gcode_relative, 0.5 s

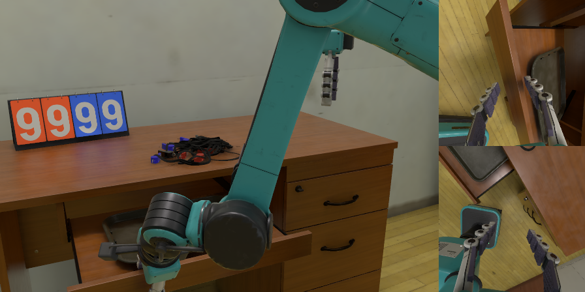R 394 -339 308, 0 0 -100, -3 -100 0, 71. L 651 136 20, 46 -45 -77, 54 -54 64, 57. Camera 269 720 481, 36 -89 -28, -93 -37 -1

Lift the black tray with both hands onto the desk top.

T1 G91 G1 X49.1 Y33.1 Z-57.7 A-0.9 B-2.4 C-11.0 S43.5
T2 G91 G1 X2.6 Y-1.6 Z52.4 A1.1 B-1.3 C-2.2 S43.7
